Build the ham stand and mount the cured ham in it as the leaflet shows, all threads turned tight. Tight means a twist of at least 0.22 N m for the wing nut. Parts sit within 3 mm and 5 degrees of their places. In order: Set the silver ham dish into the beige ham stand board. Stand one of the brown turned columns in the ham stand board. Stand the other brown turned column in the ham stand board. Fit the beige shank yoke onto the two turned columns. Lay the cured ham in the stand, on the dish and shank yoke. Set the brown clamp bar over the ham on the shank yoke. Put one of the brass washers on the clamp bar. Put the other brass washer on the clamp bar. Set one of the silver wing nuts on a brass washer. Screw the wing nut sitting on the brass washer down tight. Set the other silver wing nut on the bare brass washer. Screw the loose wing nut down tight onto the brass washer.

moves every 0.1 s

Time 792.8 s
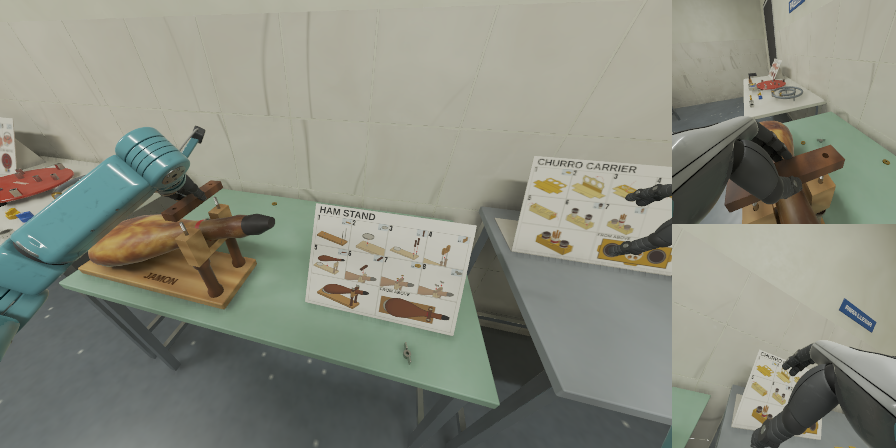C537 R619555324505577564554445563090t515494624i521599625m504599625e591596248 L411568370514580558597499477026t515474624i520434626m504433625e384563289 E514537

hold
hold
hold
L500501500
L500503500499501501500
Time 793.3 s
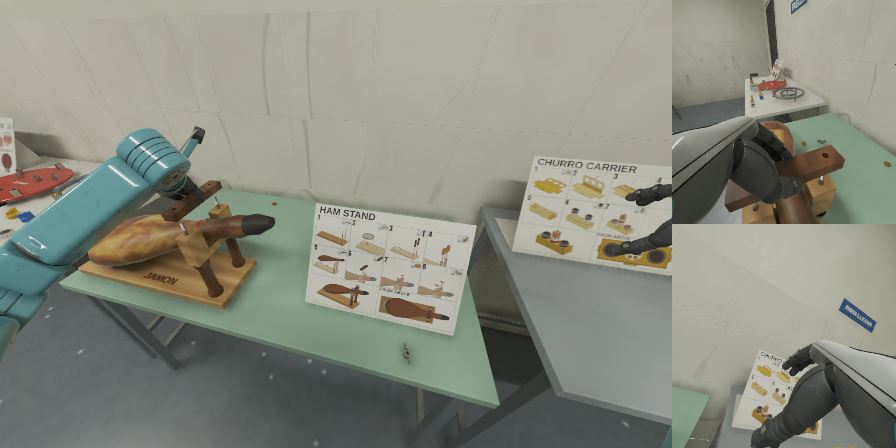C537 R619555324505577564554444563090t515494624i521599625m504599625e591596248 L411568370514580558598499478026t515474624i520434626m504433625e384563289 E514537

L500505500
L500506501500501501500
L499506501
L499506500500501501500
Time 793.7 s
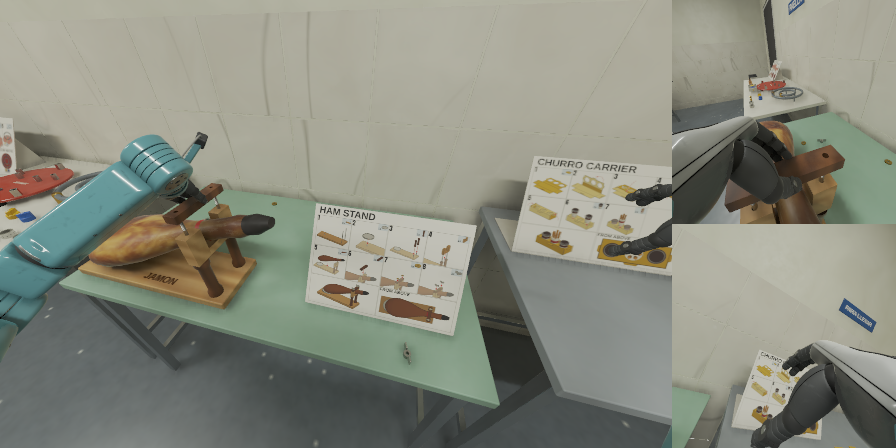C537 R619555324505577564554444563090t515494624i521599625m504599625e591596248 L411570371513580558597500477026t515474624i520434626m504433625e384563289 E514537

L500505500
L501504500
L500504500
L500504500
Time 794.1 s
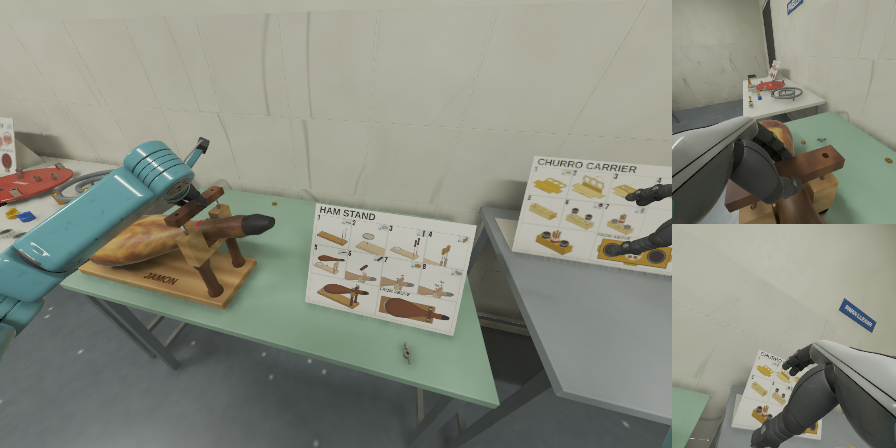C537 R619555324505577564554444563090t515494624i521599625m504599625e591596248 L411572371513581558597501476026t515474624i520434626m504433625e384564288 E514537

L500505500
L500505500
L500506499
L500506499
